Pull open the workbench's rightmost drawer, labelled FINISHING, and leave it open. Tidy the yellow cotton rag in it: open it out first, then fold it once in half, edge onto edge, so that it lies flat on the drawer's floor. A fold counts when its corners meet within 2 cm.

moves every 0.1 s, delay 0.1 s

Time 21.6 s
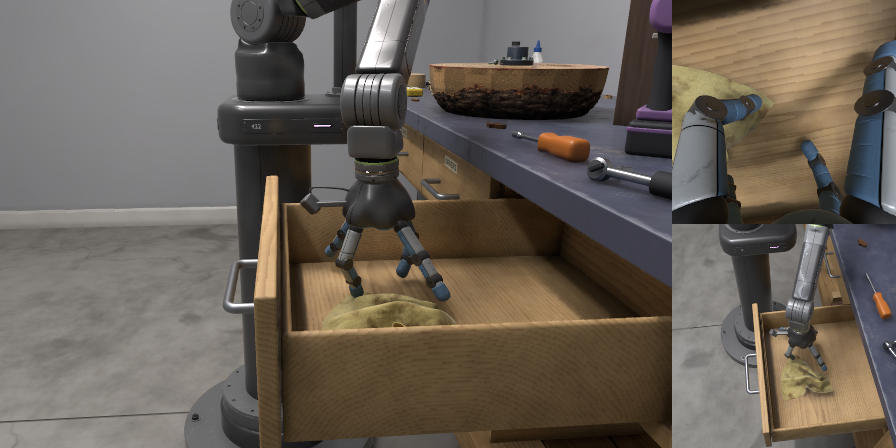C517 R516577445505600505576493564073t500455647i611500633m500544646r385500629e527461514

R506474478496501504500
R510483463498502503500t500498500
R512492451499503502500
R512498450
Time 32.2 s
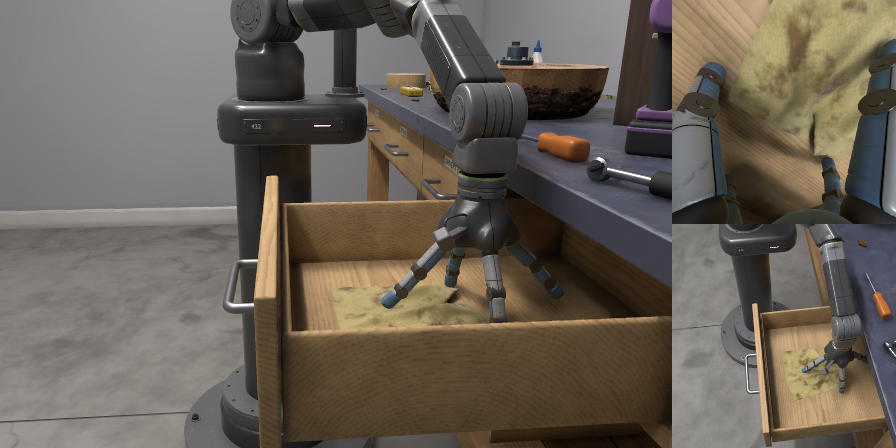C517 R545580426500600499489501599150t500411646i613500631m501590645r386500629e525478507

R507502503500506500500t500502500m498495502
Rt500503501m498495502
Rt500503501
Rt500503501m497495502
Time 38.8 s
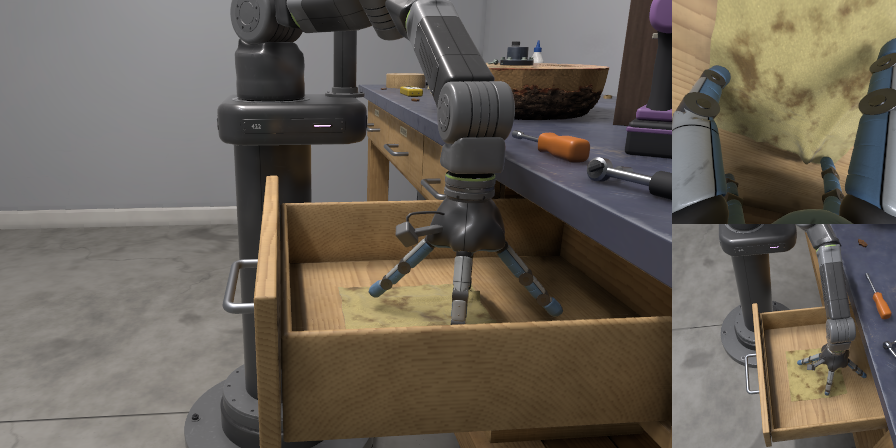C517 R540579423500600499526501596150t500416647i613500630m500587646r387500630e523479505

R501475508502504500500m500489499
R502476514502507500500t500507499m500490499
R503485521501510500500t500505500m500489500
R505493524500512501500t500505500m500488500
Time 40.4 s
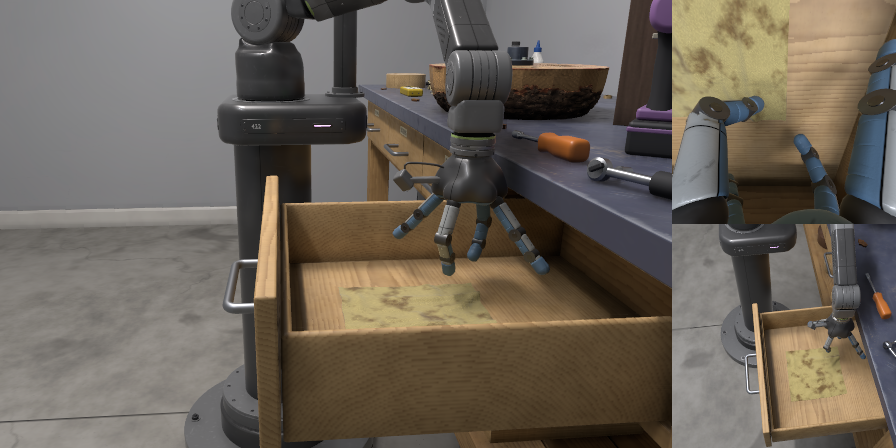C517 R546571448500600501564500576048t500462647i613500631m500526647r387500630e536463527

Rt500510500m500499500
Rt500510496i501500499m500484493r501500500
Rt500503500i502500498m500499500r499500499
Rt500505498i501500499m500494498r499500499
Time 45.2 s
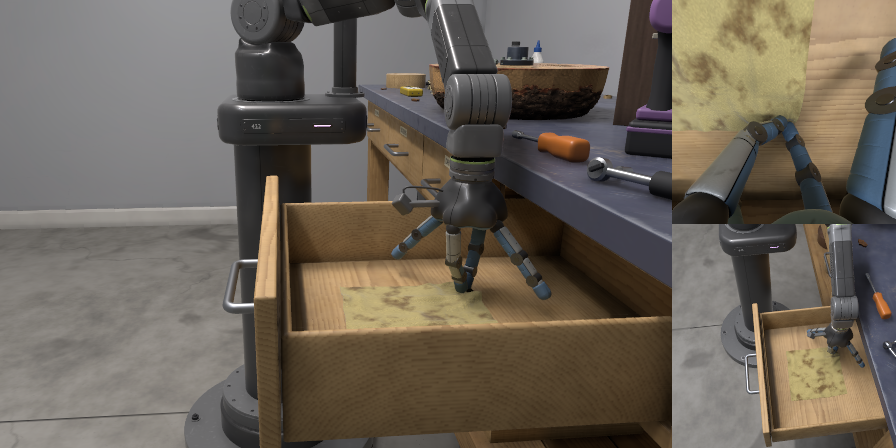C517 R546578443501600501564499577000t500495649i613500630m501506649r387500630e535470521

R498504500t500519488i494500505r506500505
Ri494500505r506500505
Ri493500505r507500505
R499504500t500518489i495500503m500473483r505500503
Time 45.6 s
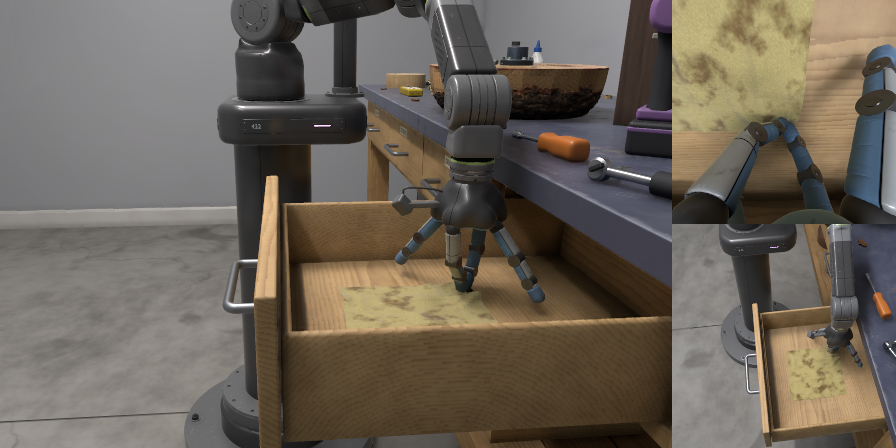C517 R546578443501600501564499577000t500497648i606500636m500506649r394500636e535470521

R500504502t500506494i502500499m500486490r499500499
R502504504t500489498i509500493m500508497r491500493
R503504506t500481499i513500490m500518498r489500492
R505502507t500482500i509500493m500519500r490500492
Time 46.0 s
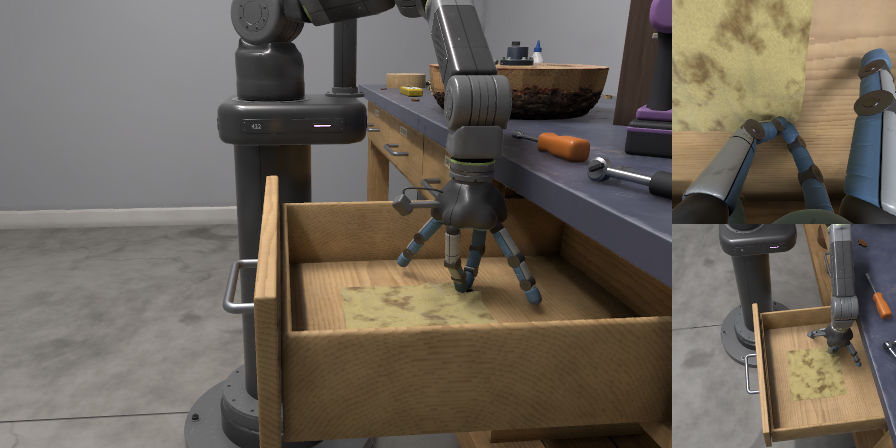C517 R546579444500600501564499576000t500492646i607500636m500508646r393500636e535470522

R505501507t500481501i505500495m500515501
R505500506t500485500i502500498m500510500
R503497504t500489500m500507500
R500493500t500494501r498500498
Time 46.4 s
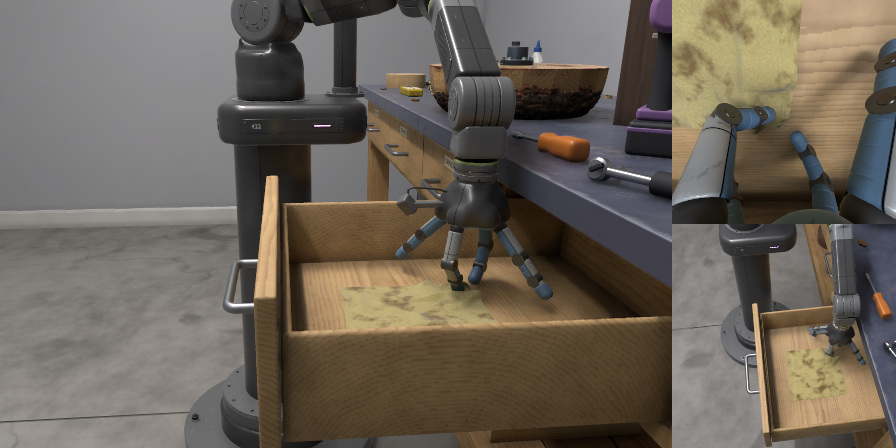C517 R548579446500600501564499577038t500471645i614500630m500525646r387500631e536469524

R496490495t500502501m500500501
R494491492t500506501m500498500
R495494493t500507500m500497500
hold
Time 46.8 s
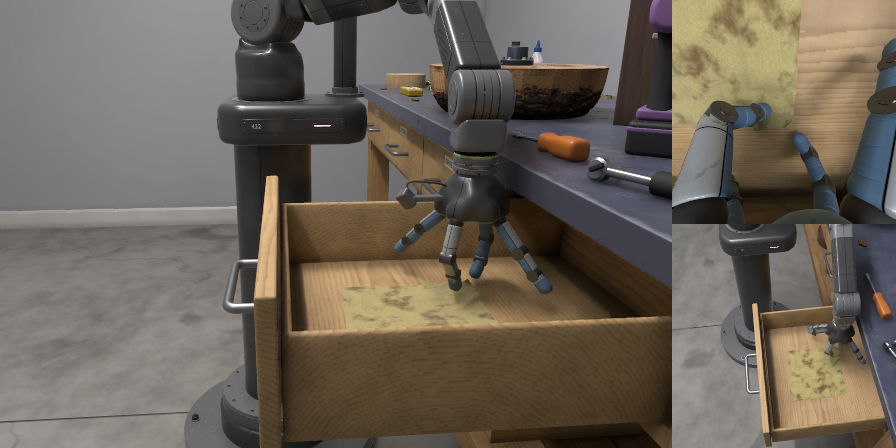C517 R547576445500600501564499576041t500470646i615500629m500527647r387500631e535468523

Rt500502500
hold
hold
R499505499t500503500m500496500r498500498
R498508497t500505500m500495500
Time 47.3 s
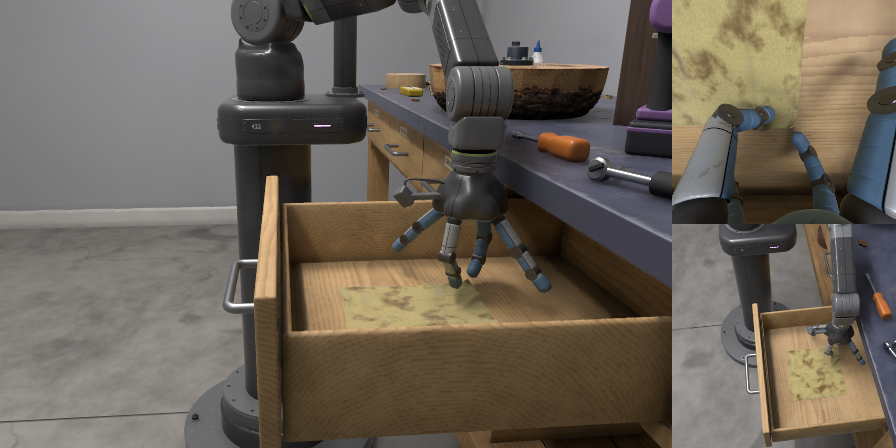C517 R546576444500600501564499577033t500475646i615500629m500524647r387500631e535468523

R497510496499500501500t500503500m500498500
R498508496t500506498i498500502m500491497r499500499
R499506498t500501500i500500501m500498500r498500498
Rt500504498i498500501m500493497r499500499
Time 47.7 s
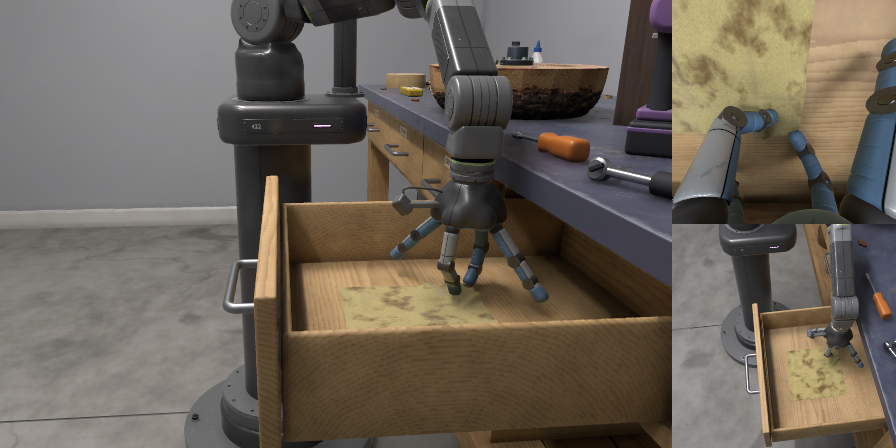C517 R545579443499600500564501577020t500481646i614500630m500518645r388500632e535471522

Rt500507497i495500504m500491496r503500502
Rt500505498i492500506m500492497r506500505
Ri494500505m500497499r506500505
Rt500499501i497500502m500501501r504500503
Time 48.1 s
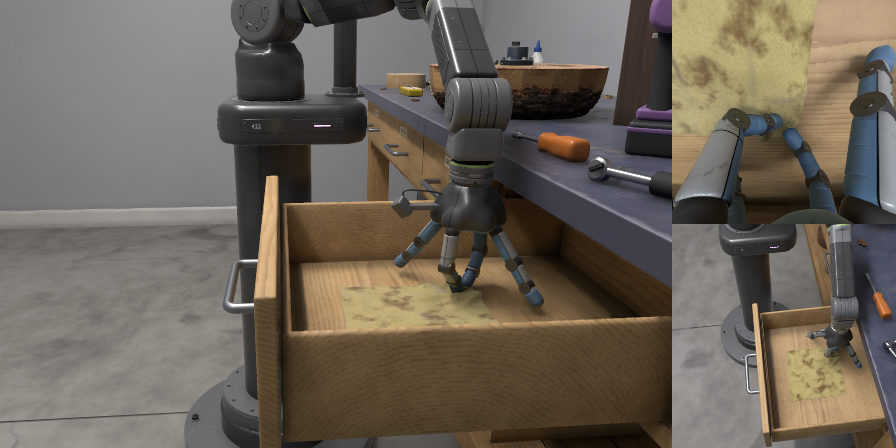C517 R545579443499600500564501577008t500487643i605500637m500511642r394500636e535471521

Rt500498502i501500499m500503502r501500501
R500501500t500498502i503500497m500504502r499500499
R500502500i506500495r497500497
R500504500t500498501i508500494m500503501r495500496
Ri509500493m500502501r494500495
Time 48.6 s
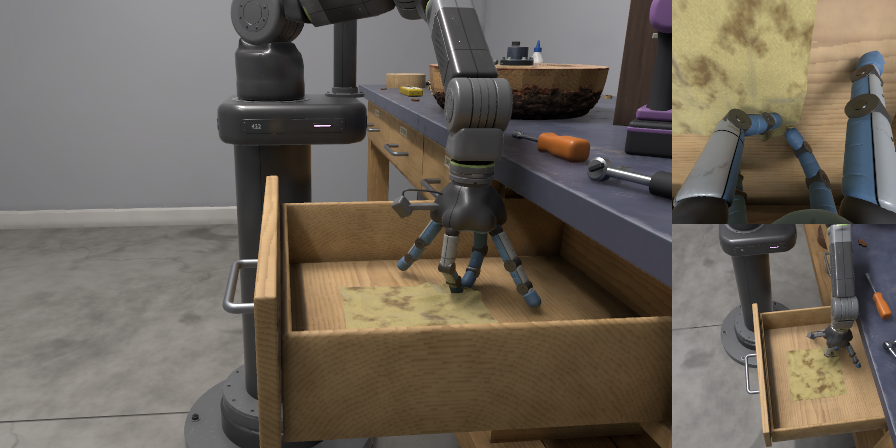C517 R545579443499600500564501577012t500486644i602500640m500514644r397500638e535471521

R500503500t500497502r493500494
Ri507500494m500502502r493500495
hold
Rt500496502i506500495r494500495
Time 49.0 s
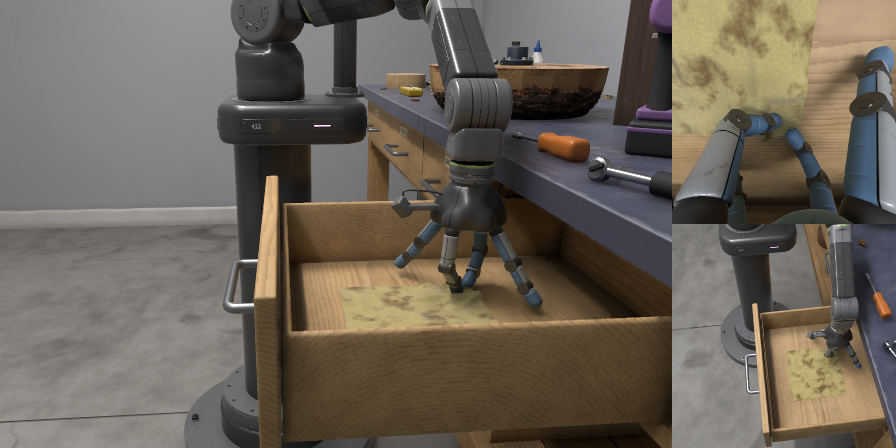C517 R545579443499600500564501576012t500486644i606500636m500515645r393500636e535471521

R500503501t500497502i506500495
Ri506500495r499500499
Rr499500499
R500503500t500499501m499500500
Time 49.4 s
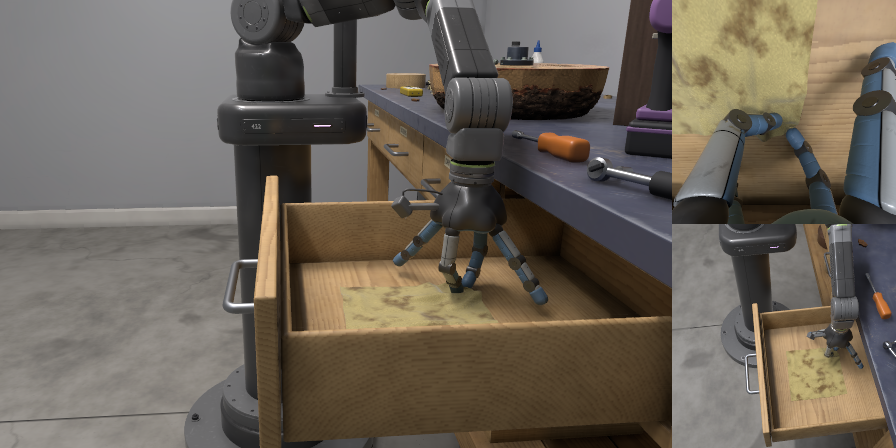C517 R545579443499600500564501577012t500486645i609500634m500514645r388500631e535471521

R499503499t500503499i502500499m500493497r502500502
R498503498t500509496i498500501m500486493r506500504
R497503497t500511494i495500504m500482490r506500505
R497502497i494500505r506500505
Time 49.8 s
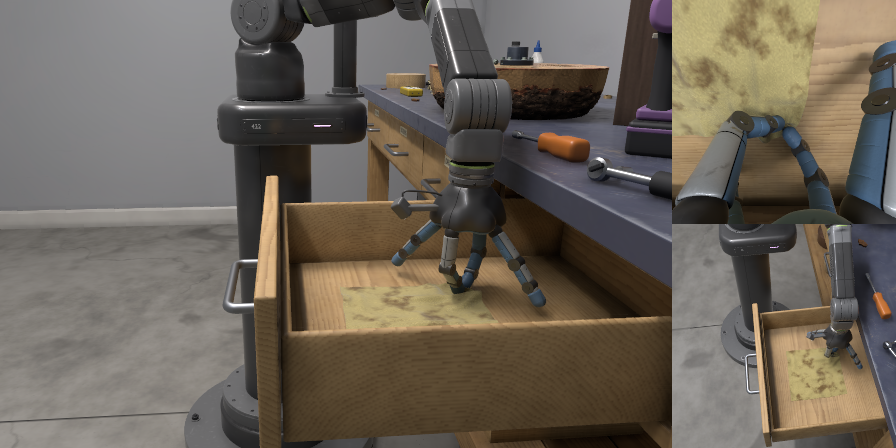C517 R545580442499600500564501577000t500492643i610500633m500506641r392500634e535471521

R497501497i493500505r507500505
R497502497i493500505
hold
Rt500506497i495500503r505500503
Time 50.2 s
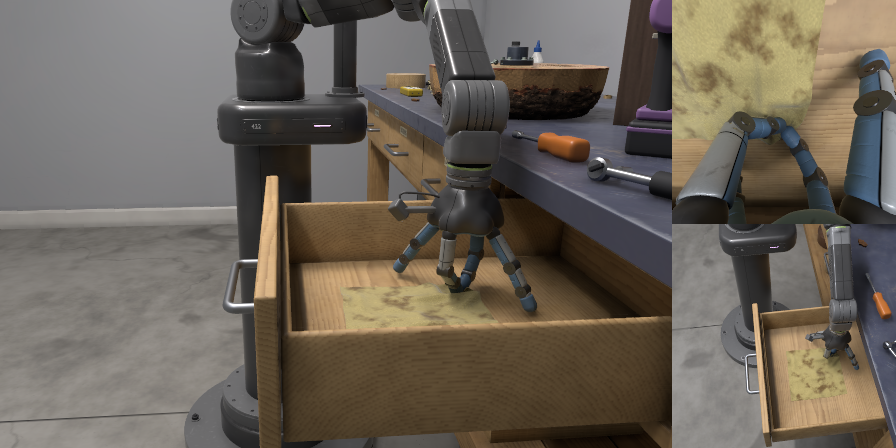C517 R544580441499600500564501577000t500493642i602500639m500505641r399500640e534471520

R500503500r505500503
Rr505500503
Rt500506497i497500502
R500502500i497500502r502500501
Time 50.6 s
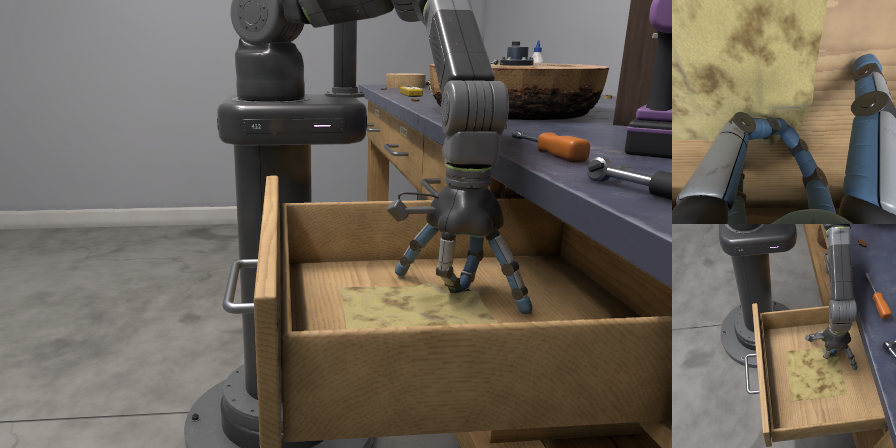C517 R543580441499600500564501576000t500494641i598500642m500505641r404500643e534472520

hold
Ri499500500r502500501
Ri501500499m500489494
R499498500i500500499
R497489500500502499500i498500501
R494480500500505499500t500506497i496500502m501489494
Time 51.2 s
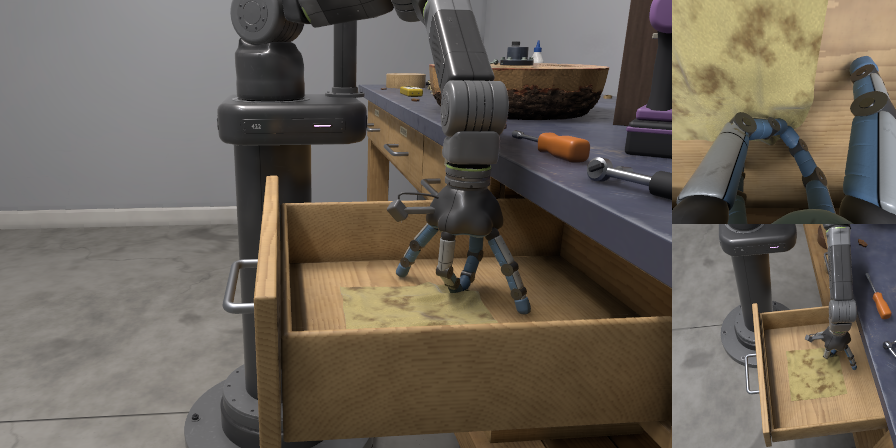C517 R543580441499600500565501576000t500494642i595500643m499504641r406500643e534471520

R493476499500509499500i496500502r501500500
R493479499501510500500m501489493
R495487499t500508496m501488493r501500500
R498494500500503500500t500495504i523500484m501506505r478500485
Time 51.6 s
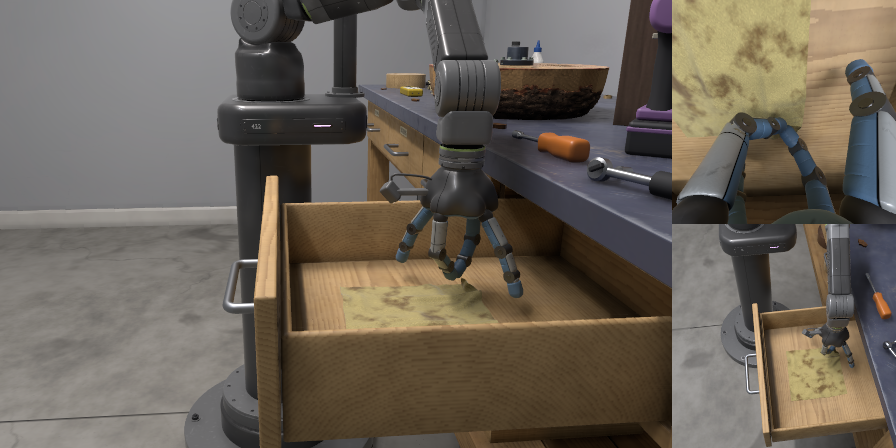C517 R541573441500600500571500571000t500493643i591500645m499504642r407500644e534466521

Rt500498504m501503505r478500485
Rt500500503m501501503
Rt500503501m500497501
R502500501500499500500t500495500i502500499m500506500
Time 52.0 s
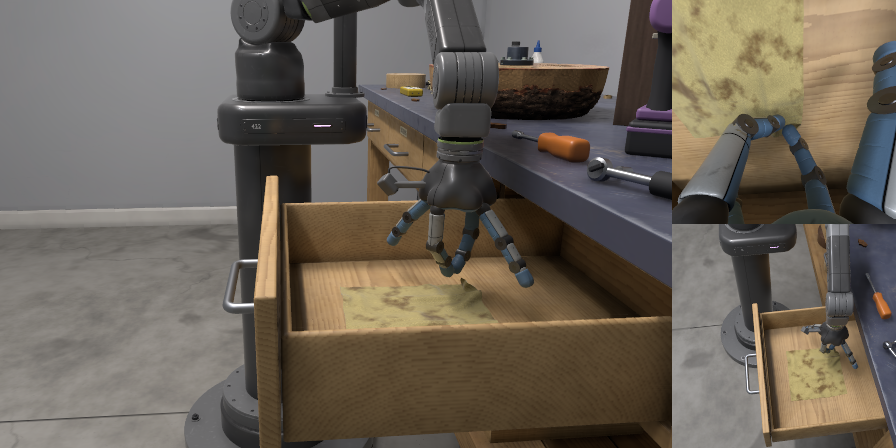C517 R541571441500600500573500569000t500492647i613500630m500507647r387500630e534465521

R506500503500496500500t500488500i501500500m500513500
R509500506500494500500t500483500m500518500
R511500507500492500500t500485500m500517500
R510501506500493500500m500511500
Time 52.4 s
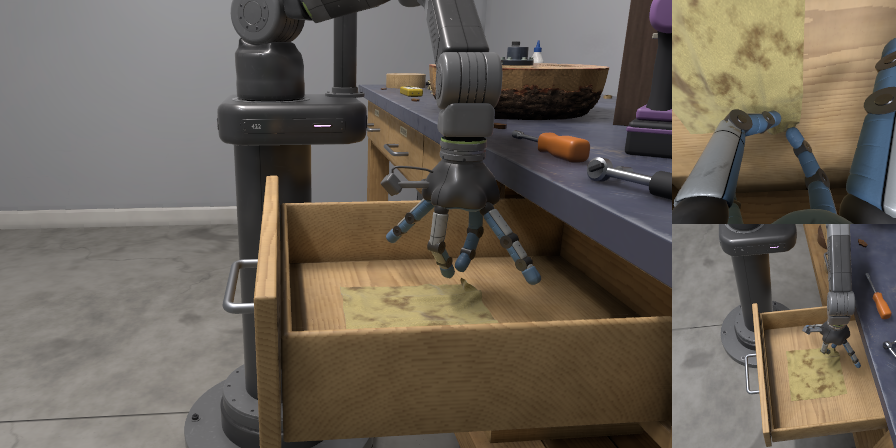C517 R543571442500600500569500572026t500478647i615500629m500520646r385500629e534465523

R509503504500494500500
R506504503t500499500
R503503502500498500500
hold
